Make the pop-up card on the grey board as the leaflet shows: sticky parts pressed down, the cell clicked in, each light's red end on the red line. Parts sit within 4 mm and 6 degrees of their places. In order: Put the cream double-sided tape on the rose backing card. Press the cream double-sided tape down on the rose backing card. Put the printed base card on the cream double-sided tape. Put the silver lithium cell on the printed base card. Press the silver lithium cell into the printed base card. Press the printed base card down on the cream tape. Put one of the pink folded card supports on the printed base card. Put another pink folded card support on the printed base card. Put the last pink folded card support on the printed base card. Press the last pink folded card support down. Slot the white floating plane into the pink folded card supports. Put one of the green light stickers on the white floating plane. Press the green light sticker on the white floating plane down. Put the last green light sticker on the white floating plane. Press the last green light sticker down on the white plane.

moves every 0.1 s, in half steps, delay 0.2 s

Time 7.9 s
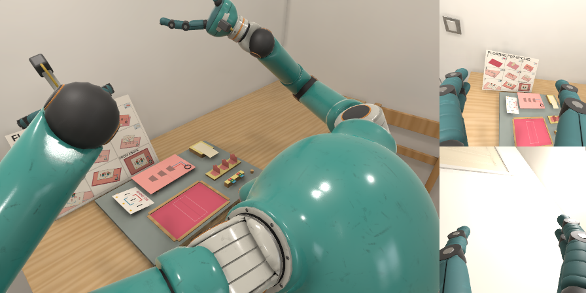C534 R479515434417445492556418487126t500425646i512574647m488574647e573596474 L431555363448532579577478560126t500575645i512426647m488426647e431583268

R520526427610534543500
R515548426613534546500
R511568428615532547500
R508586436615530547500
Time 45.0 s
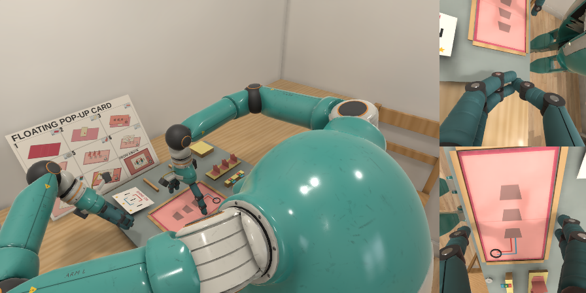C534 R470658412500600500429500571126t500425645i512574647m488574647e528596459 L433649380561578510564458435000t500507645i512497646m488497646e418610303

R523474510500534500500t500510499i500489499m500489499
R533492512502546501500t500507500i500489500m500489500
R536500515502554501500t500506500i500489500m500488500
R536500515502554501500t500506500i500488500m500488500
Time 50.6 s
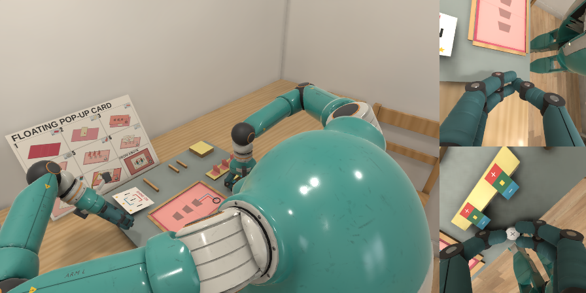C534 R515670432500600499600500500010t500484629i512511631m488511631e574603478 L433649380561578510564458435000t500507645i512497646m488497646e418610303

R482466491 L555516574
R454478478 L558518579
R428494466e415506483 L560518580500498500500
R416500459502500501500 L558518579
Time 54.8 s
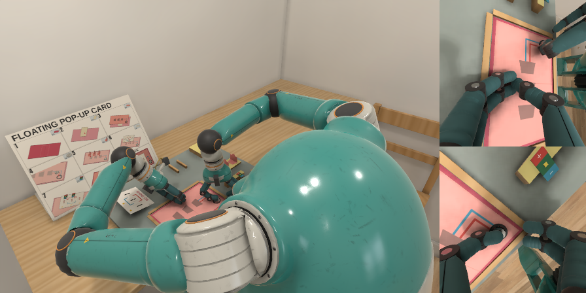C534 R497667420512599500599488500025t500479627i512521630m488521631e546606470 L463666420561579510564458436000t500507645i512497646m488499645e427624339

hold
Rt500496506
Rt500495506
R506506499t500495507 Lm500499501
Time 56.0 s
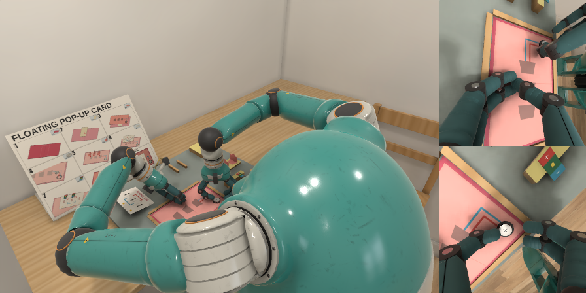C534 R493666419504600500600496500030t500474633i512521630m488521631e547605470 L463666420561579510564458436000t500507645i512497646m488499645e427624339

Rt500502498
hold
Rt500502500i500498501m500497500
Rt500510500i500490500m500495499
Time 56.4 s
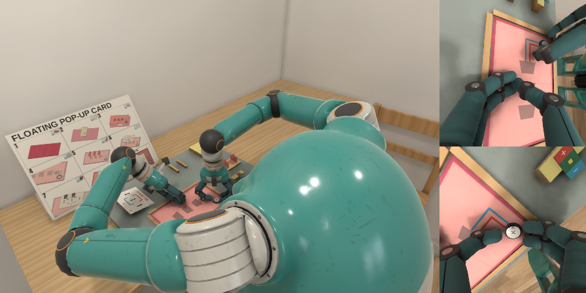C534 R491667420500600500600500500026t500478629i512521630m488521631e547606470 L463666420561579510564458436000t500507645i512497646m488499645e427624339

Rt500510500i500489500m500494499
Rt500506500i500495500m500495500
Ri500496500m500495500
Rt500501500i500498500m500495500
Rt500502500 Lm500498501
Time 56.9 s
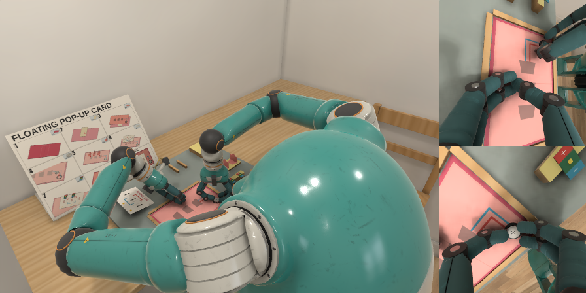C534 R492667420500600500600500500010t500486630i512513631m488516630e547606470 L463666420561579510564458436000t500507645i512497646m488499645e427624339

Rt500500499i500498499m500499499
Rt500501499i500498499m500499499
Rm500499499 L501498498
R500498500m500499500 L501488498
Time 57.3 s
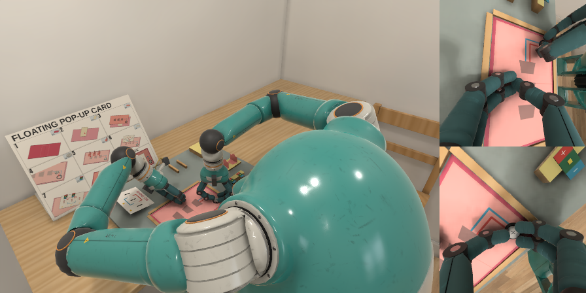C534 R492667420500600500600500500006t500487630i512511630m488511630e547606470 L463666420561579510564458436000t500507645i512497646m488499645e427624339

Ri500500501m500501501 L501486498
R500498500t500501500i500499500m500499500 Lm500501500
Rt500501501i500501501m500500501
R500500500
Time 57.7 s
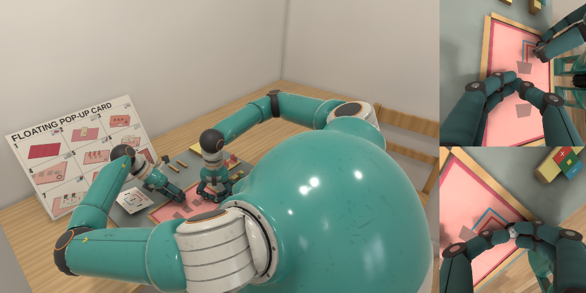C534 R492667420500600500600500500005t500488629i512510630m488511630e547606470 L463664419561579510564458436000t500507645i512497646m488497646e426623339

hold
Lm500501499
hold
R500504500 L500506500
R500506500 L500512500m500501500
R500506500 L500514500
Rt500497500i500503500m500502500 L500512500
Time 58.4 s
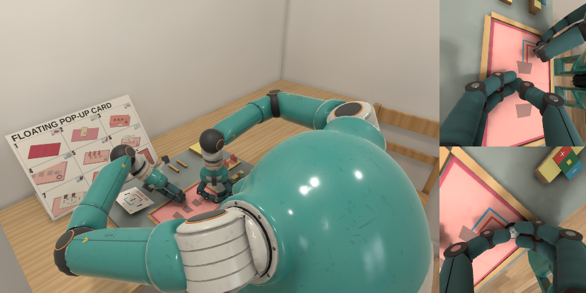C534 R492667420500600500600500500005t500489630i512510631m488511631e547606470 L463665419561578510564458436000t500507645i512497646m488497646e426623339

Rt500489500i500509500m500508500 L500510500
Rt500488500m500510500 Lt500498499
R500502500t500488500m500510500
Rt500496500m500505500
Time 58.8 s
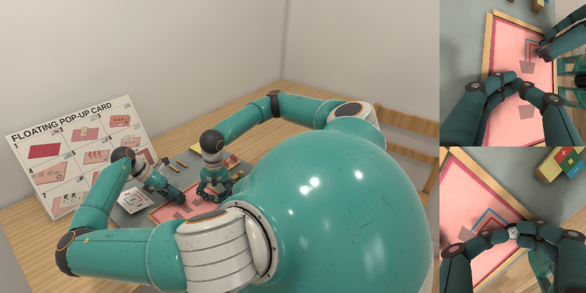C534 R492668420500600500600500500013t500484629i512515631m488514630e547606470 L463666420561578510564458436000t500507645i512497646m488499645e427624339

Rt500501500m500501500
Rt500503500m500498500
R500488500 L502494497
R500474500 L502478497
R499466502 L501466498
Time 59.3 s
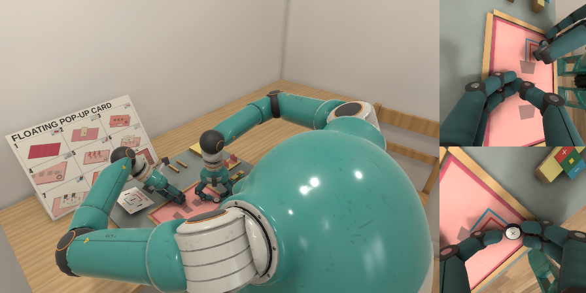C534 R492668420500600499600500500024t500478629i512519631m488520631e547607470 L463666420561579510564458436000t500507645i512497646m488500645e427624339

R500468500 L500464500
R500480500 L500476500
R500494500
hold
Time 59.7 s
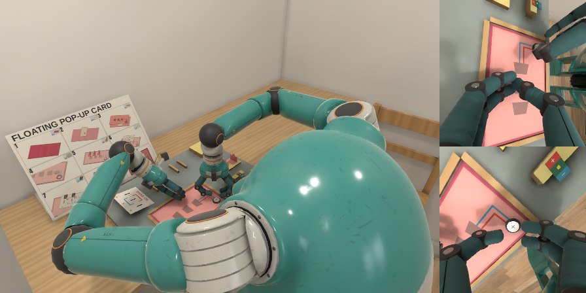C534 R492662420500600500600500500023t500479629i512519631m488519630e547603471 L463660419561579510564458436000t500507645i512497646m488498646e425621339

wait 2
Rt500496505i500504504m500504504
Rt500484514i500519514m500519514 Lt500497499
Rt500463518i500539517m500539517
Rt500454512i500544512m500544512
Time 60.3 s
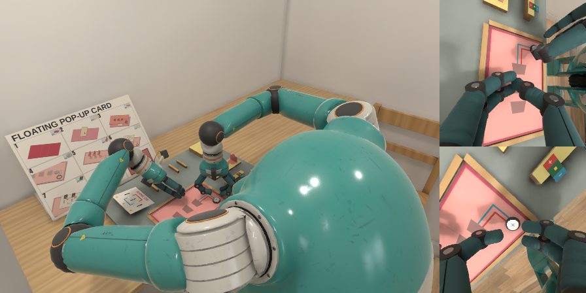C534 R492661420500600500600500500026t500477632i512521633m488521632e547603471 L463659419561578510564458436000t500507645i512497646m488498646e425621339

Rt500462504i500537503m500538504
Rt500477498
Ri500510498m500510498
Ri500504499m500503499
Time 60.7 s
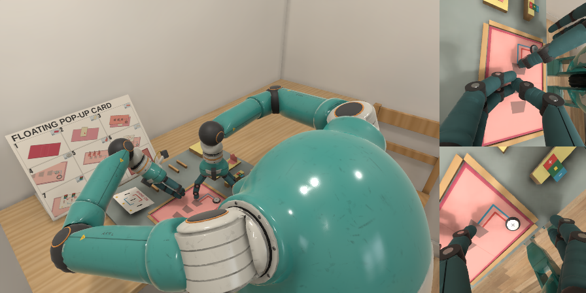C534 R492661420500600499600500500120t500431647i512567648m488568648e547603471 L463659419561578510564458436000t500506645i512497646m488497646e425621339

R500498500 L498500499
R499482502500498500500 L484496481t500508502i500491502m500491502
R499460504502496501500t500503500i500497500m500498500 L467488458t500533505i500471505m500472505
R499452524509484502500t500511500i500489500m500489500 L449482434t500551502i500445501m500447502
R500460550516468502500t500512500i500488500m500488500 L439480421t500546500i500452500
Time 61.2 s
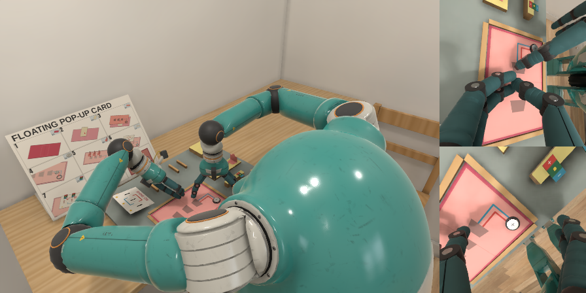C534 R492659420500600499600500501126t500425646i512574646m488574647e547602471 L462659418561578510564458436000t500507645i512496646m488497646e425621338

R502476567520458503500t500511500i500489500m500489500 L435480416t500533496i500463496m500463496
R503490572523454502500t500508500i500489500m500489500 L437478417m500481496
R505498574523452502500t500506500i500488500m500489500 L437478417m500490497
R503500572523452502500t500505500i500489500m500489500 L436478419
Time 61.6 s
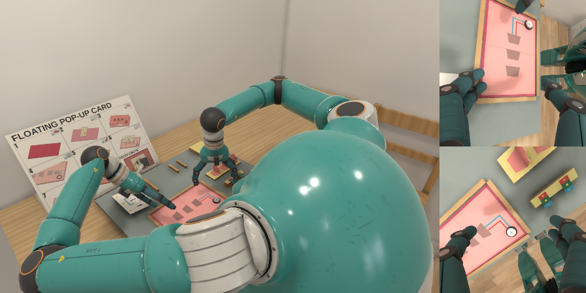C534 R492651429496599510598501521108t500437646i512561647m488562647e550594473 L450654402561579510564458436093t500557648i512445649m488447649e420617322

R504502571523452502500t500506500i500489500m500489500 L443482427e496468439
R504502571523452502500t500507500i500488500m500489500 L453486439m500499500
R503508560519460502500t500508500i500488500m500489500 L472490464
R503516542513472502500t500508500i500488500m500489500 L490498487
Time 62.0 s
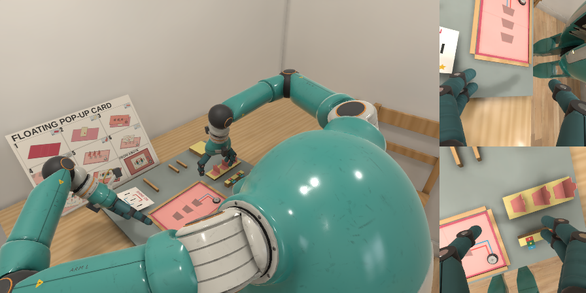C534 R492651446487596525584497554088t500444646i512549647m488550647e559590476 L436650385561578510564458436110t500564646i512437647m488438646e418611306

R502512524506484502500t500509500i500488500m500488500
Rt500509500i500488500m500488500
Rt500509500i500488500m500488500
Rt500510500i500488500m500487500
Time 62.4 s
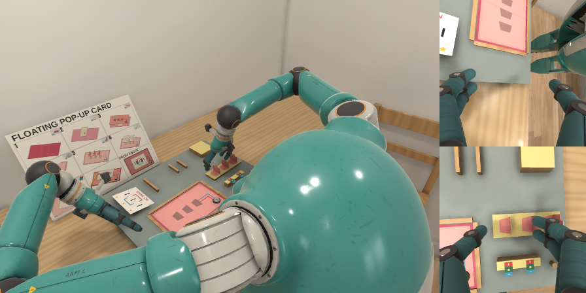C534 R492653455480593532570491570069t500452646i512537647m488539647e567589478 L433649380561578510564458436110t500565646i512437647m488437647e418609303

Rt500511500i500487500m500487500
Rt500512500i500489500m500488500
Rt500513499i500494499m500494499
Rt500514499i500496499m500495499
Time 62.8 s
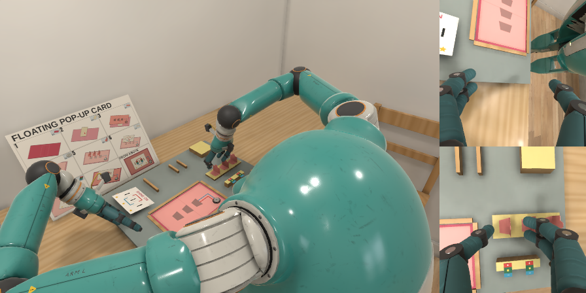C534 R492653456479593532570492571040t500465646i512521647m488523647e567589478 L433649380561578510564458436110t500565646i512437647m488437647e418609303

Rt500513500i500498500
Rt500502499i500496499m500496499
R498504499503500500500t500502500i500499500m500499500
R497508498503502500500t500502499i500499500
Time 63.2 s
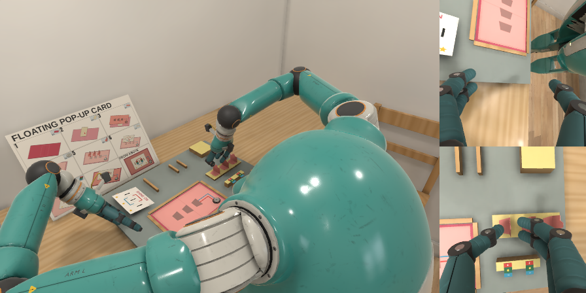C534 R492653456479593531570492571018t500480646i512515646m488515646e567589478 L433649380561578510564458436110t500565646i512437647m488437647e418609303

R497514498502504501500t500507498i500498499m500498499
R498524499t500501500i500501500m500501500
R498530499t500502500i500498500m500498500
R500530500t500500501i500502501m500501501
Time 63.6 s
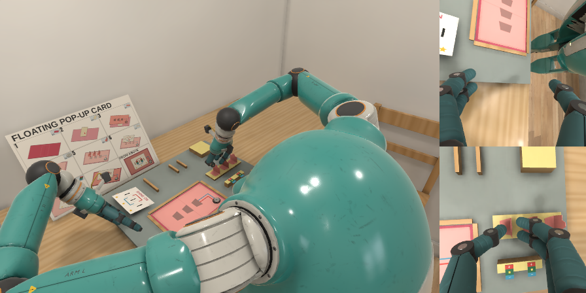C534 R492655455479592533571491570013t500483645i512513646m488514646e566591478 L433649380561578510564458436110t500565646i512437647m488437647e418609303

R500524500t500501500i500499500m500499500
Rt500500501i500502501m500501501
Ri500501500m500501500
Rt500502500i500497500m500497500
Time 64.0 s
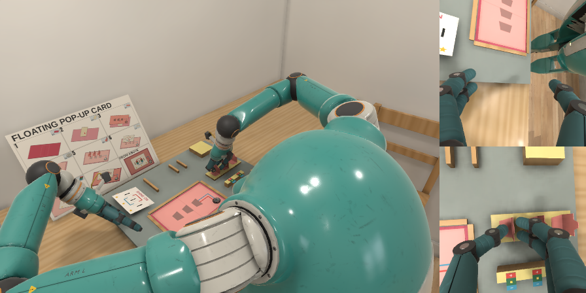C534 R492660455479592533571491570011t500485645i512513646m488513646e565595477 L433649380561578510564458436110t500565646i512437647m488437647e418609303

Rt500505500i500495500m500495500
Rt500505500
Rt500505500i500495500m500495500
Rt500505500i500495500m500495500
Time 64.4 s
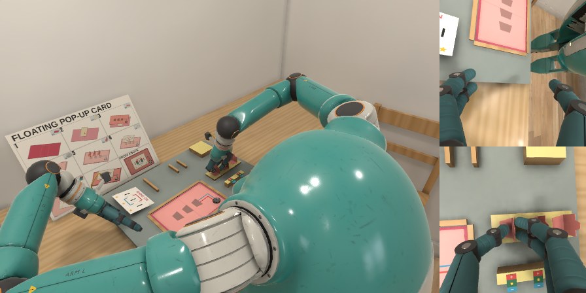C534 R492661455479592533571491570006t500487645i512510647m488511647e565595477 L433649380561578510564458436110t500565646i512437647m488437647e418609303

Rt500505500i500499500m500495500
Rt500501499i500498499m500499499
Rt500503498i500496498m500497498
Rt500504497i500494497m500496497
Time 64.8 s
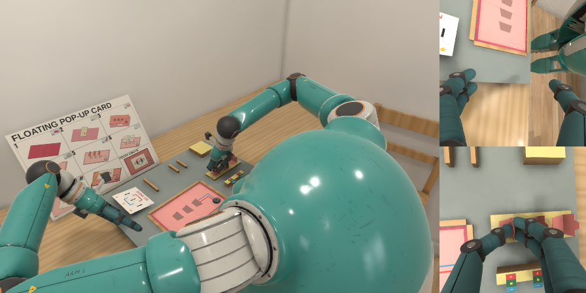C534 R492661455479592533571491570000t500492646i512508647m488507647e565595477 L433649380561578510564458436110t500565646i512437647m488437647e418609303

Rt500506497m500495498
hold
R500498500i500496499
R500482500
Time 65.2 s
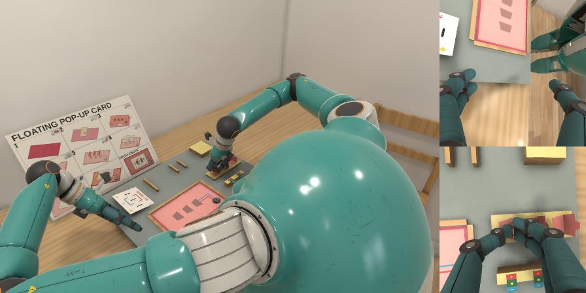C534 R492661455479592533571491570000t500492645i512507646m488506646e565595477 L433649380561578510564458436110t500565646i512437647m488437647e418609303

R498462499
R494450485e487466500
R487450468
R475466444 L500500500
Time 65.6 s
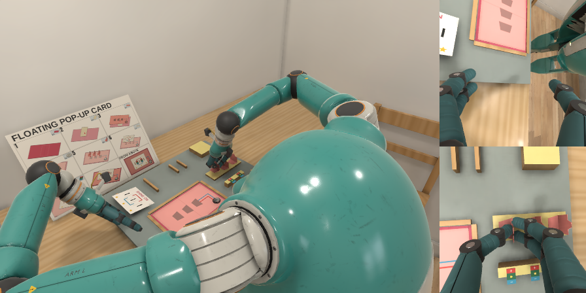C534 R491655455479592533571491570000t500492645i512507647m488506646e565592477 L433649380561578510564458436110t500565646i512437647m488437647e418609303

R465486424
R461498413
R460500410
R462500411502498501500
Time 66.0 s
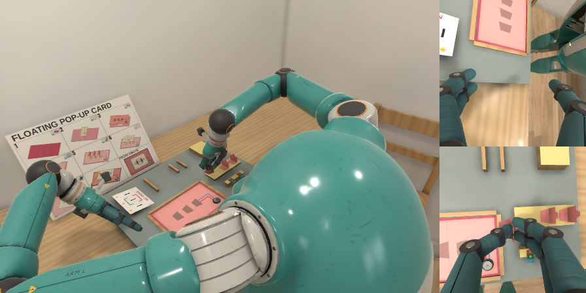C534 R487650444479592533571491570000t500492645i512507647m488506646e554589475 L433649380561579510564458436110t500565646i512437647m488437647e418609303

R464504415
R472518434
R484536458499500502500
R494542481
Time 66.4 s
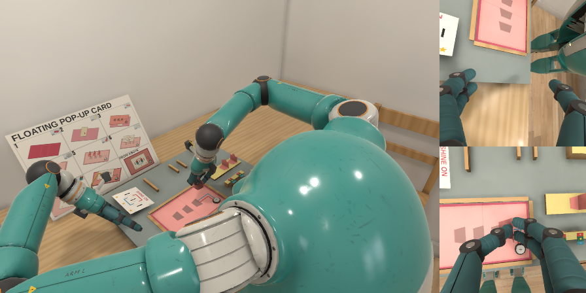C534 R478650422479592533570490570000t500492645i512507647m488506646e535592465 L433649380561579510564458436110t500565646i512437647m488437647e418609303

R498538496
R500524500
hold
hold
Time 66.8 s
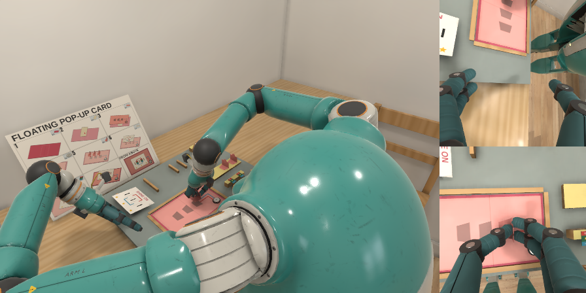C534 R477659419479592533571491570000t500492645i512507647m488506646e530597461 L433649380561578510564458436110t500565646i512437647m488437647e418609303

hold
R503510500498498499500
R506518499
R504518498
R501512498t500504499i500497499m500497499
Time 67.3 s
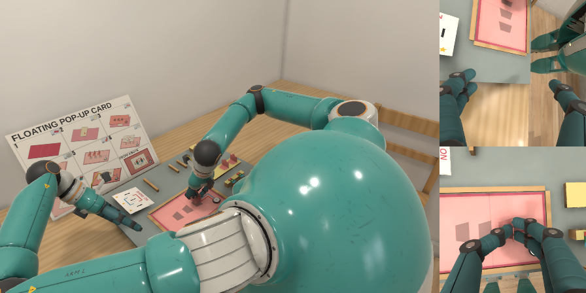C534 R477660418479592532570491571000t500492645i512507647m488506646e531599462 L433649380561578510564458436110t500565646i512437647m488437647e418609303

Rt500501500i500499500m500499500
R500502500t500499500i500501500m500501500
Rt500498500i500502500m500502500
Rt500497500i500503500m500503500
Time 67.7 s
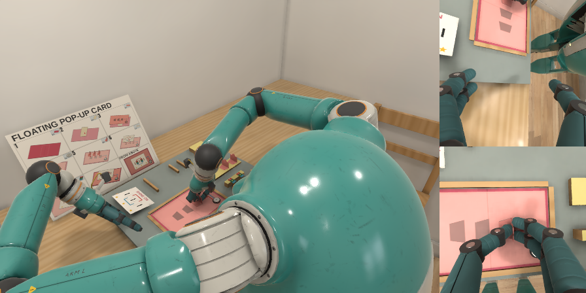C534 R477663418479592532570491571000t500492645i512507647m488507646e531600461 L433649380561578510564458436110t500565646i512437647m488437647e418609303

hold
Ri500503500m500502500
Rm500502500
Rt500499500
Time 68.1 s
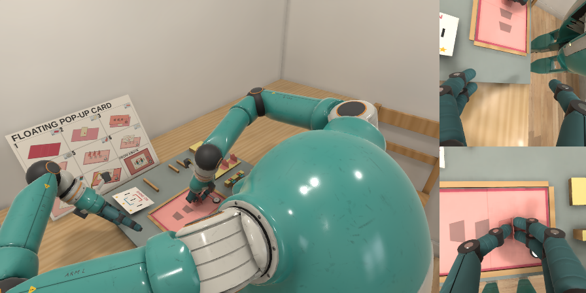C534 R477663418479592532570491571003t500489645i512510647m488509646e531600461 L433649380561578510564458436110t500565646i512437647m488437647e418609303

hold
Rm500501500
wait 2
R499502502500502490500
R499506502501504478500
R497506500502504474500
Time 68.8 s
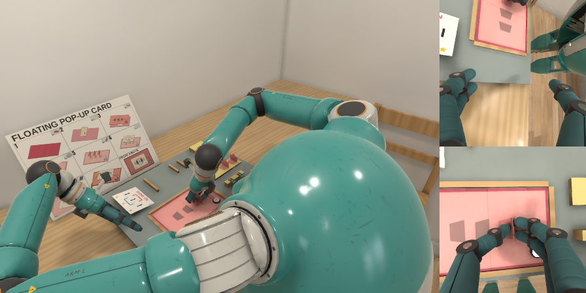C534 R477663418479592532570491571006t500488645i512511647m488511646e531600461 L433649380561578510564458436110t500565646i512437647m488437647e418609303

R497506500502502477500
R497502500
R500502500501500496500
Rt500499501
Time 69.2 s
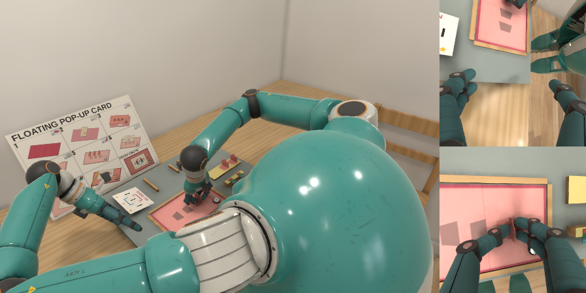C534 R477664418496594533569478569006t500488645i512511647m488511646e526600457 L433649380561578510564458436110t500565646i512437647m488437647e418609303

hold
R502500501t500498501
R502492501e499482502
R502482501500500503500t500495500i500503500m500503500e499470502
R500466500499498512500t500497500e510468513
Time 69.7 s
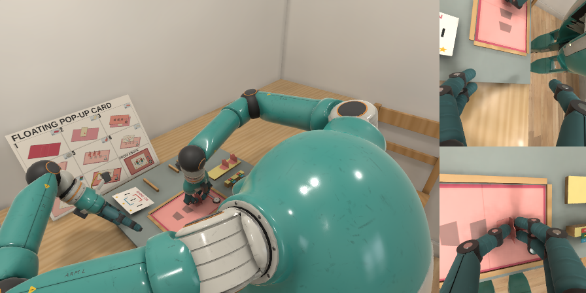C534 R477664418497594533569478569006t500488645i512511647m488511646e525600457 L433649380561578510564458436110t500565646i512437647m488437647e418609303

R503456502499498522500
R508452513498498526500m500501500
R516456529497498520500
R531474556497498510500t500501500
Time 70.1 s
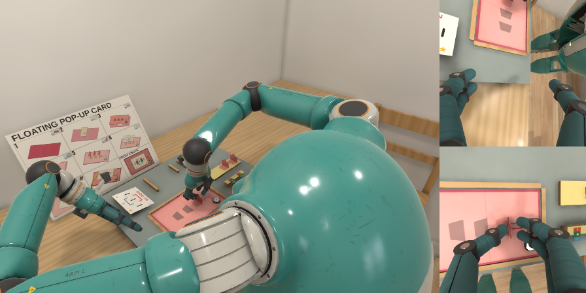C534 R477657419489594533570484570012t500484646i512514647m488514646e528593460 L433649380561578510564458436110t500565646i512437647m488437647e418609303

R542492577
R548502589
R548502589
R548500589
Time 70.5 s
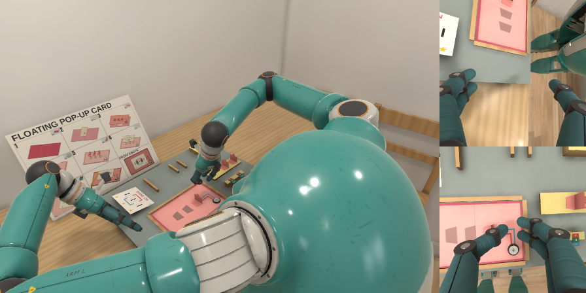C534 R483651430479593532570492571012t500485646i512514647m488514646e542589470 L433649380561578510564458436110t500565646i512437647m488437647e418609303

R549500587500502497500
R548500586
R544502581
R533508560
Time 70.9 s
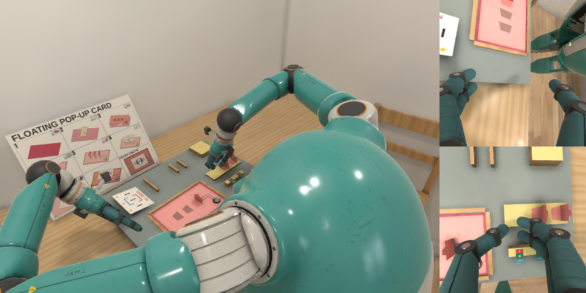C534 R492651447479592532570492571012t500485646i512514647m488514646e564587477 L433649380561578510564458436110t500565646i512437647m488437647e418609303

R521514536
R508512516
hold
hold
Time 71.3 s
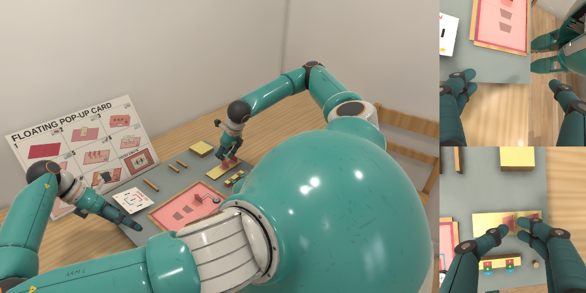C534 R501653463479593532570492570012t500485646i512514647m488514647e578586479 L433649380561578510564458436110t500565646i512437647m488437647e418609303

hold
R498504503
R495510506
R495520504500502500500
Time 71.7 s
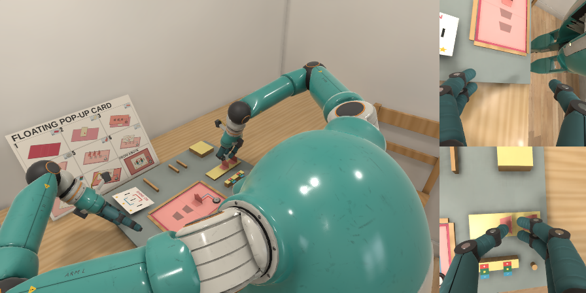C534 R501653463479592532571491570012t500485646i512514647m488514646e578586479 L433649380561578510564458436110t500565646i512437647m488437647e418609303

R497528500
R500530500e496510499
R501528498
R500514500
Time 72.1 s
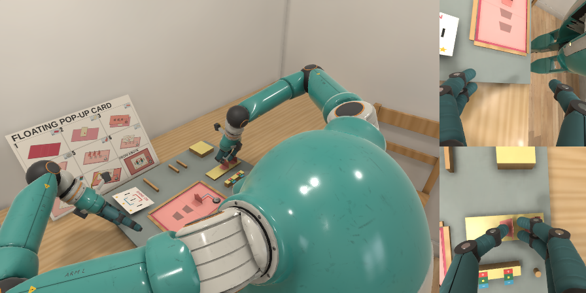C534 R500658464480592532571491570012t500485646i512514647m488514646e577588479 L433649380561578510564458436110t500565646i512437647m488437647e418609303

hold
R500500500
Rt500505500i500495500m500496500
Rm500495500
Rt500506500i500494500
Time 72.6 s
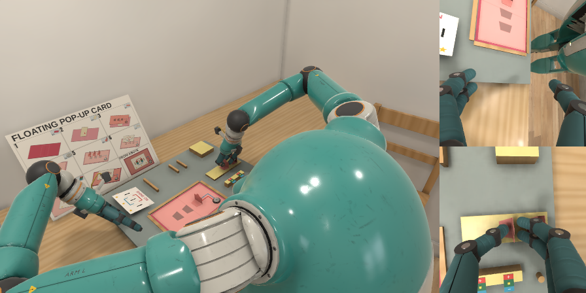C534 R500661464480592532571491570012t500485646i512514647m488514646e577590479 L433649380561578510564458436110t500565646i512437647m488437647e418609303

Rt500506500i500494500m500495500
Rt500505500i500494500m500495500
Rm500495500
Rt500503498i500497498m500499499
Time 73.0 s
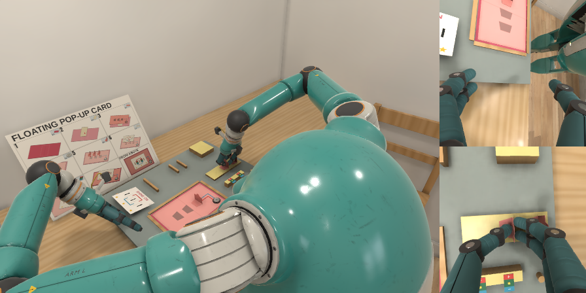C534 R500661464480592532571491570001t500491646i512509647m488509647e577590479 L433649380561578510564458436110t500565646i512437647m488437647e418609303

Rt500506497i500495497m500497498
Rt500507496i500494497
R500496500t500508497i500493497m500495498
R500476500t500507497
R497454498
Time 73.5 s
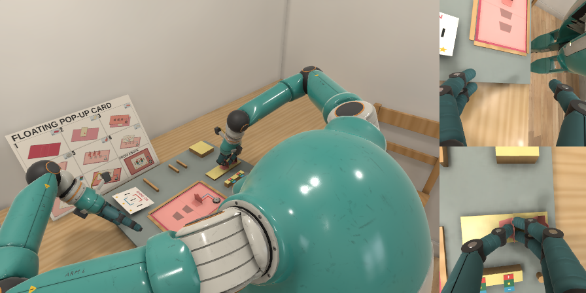C534 R500661464480592532571491570000t500493645i512507647m488507646e577590479 L433649380561578510564458436110t500565646i512437647m488437647e418609303

R485448476
R469454452
R456472429
R447490415502498501500
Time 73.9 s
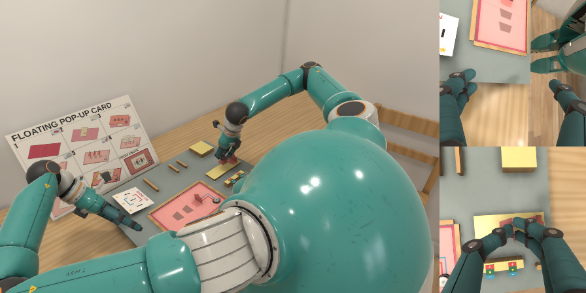C534 R499653462479592532571492570000t500493646i512507647m488507646e576586479 L433648380561579510564458436110t500565646i512437647m488437647e418609303

R444500408e392508474
R443500407
R443498407
R444498408
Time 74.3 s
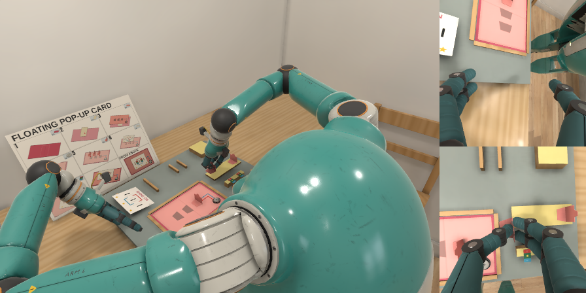C534 R487650442479592532570491570000t500493646i512507647m488507646e556587475 L433649380561578510564458436110t500565646i512437647m488437647e418609303

R444500408
R446504409500498503500
R455518426
R469534449
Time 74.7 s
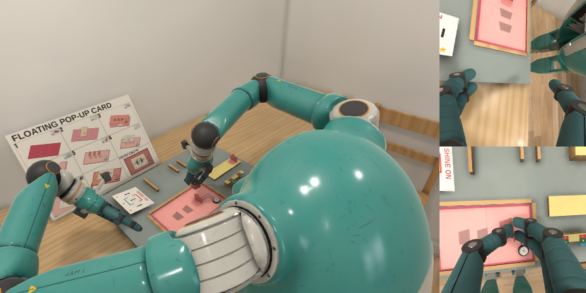C534 R475650421480593532570491570000t500493646i512507647m488507646e534589464 L433649380561579510564458436110t500565646i512437647m488437647e418609303

R485542474
R496540492
R501524498
R501510498
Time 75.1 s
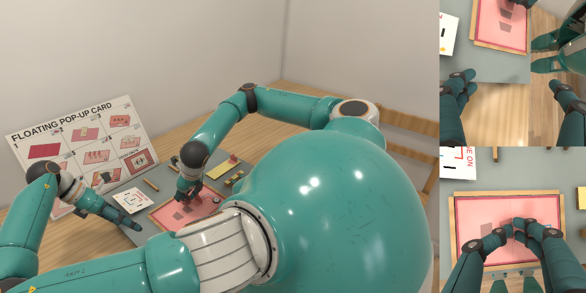C534 R469657412479592532570491571000t500493646i512507647m488507646e523594455 L433649380561578510564458436110t500565646i512437647m488437647e418609303

hold
hold
R504508498
R508518496
